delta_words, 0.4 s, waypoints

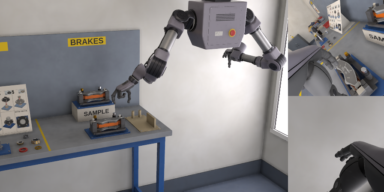R 620 605 2725, -6 90 43, -14 -43 89, 96, tips 15 -12 123, 26 105 124, 5 106 125, -16 106 122, -40 102 103. L -129 735 2167, -7 100 -1, 97 7 24, 72, tips 15 -3 124, 24 -90 126, 5 -90 126, -11 -40 66, -27 -38 60. Base. Camera 1783, 0 31 95, 100 -1 0

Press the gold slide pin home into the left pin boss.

R right 0 tipaway 0t500500500 L right 18 up 17 near 21 tipaway 0 close 2t500500500i500501500m500501500r500500500l500500500 B500500500
